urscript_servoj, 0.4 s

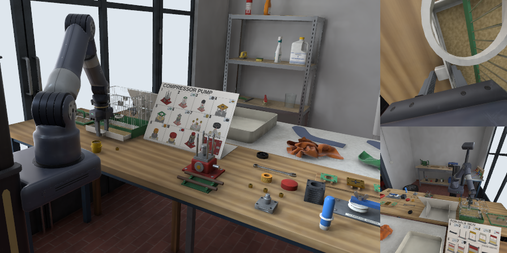R joints -29 51 86 0 42 -60, 472 231 847, 0 0 -100, 100 -1 0, 41. Torso joints 531. Base. Camera -556 -877 1362, 82 49 -30, 52 -85 4
servoj([-0.5108, 0.8898, 1.5051, -0.0006, 0.7413, -1.0487])
rq_move(160)
set_torso([0.531])
set_base([0.000, 0.000, 0.0000])

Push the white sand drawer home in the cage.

servoj([-0.5113, 0.8755, 1.5056, -0.0015, 0.7554, -1.0474])
rq_move(138)
set_base([0.000, 0.000, -0.0001])
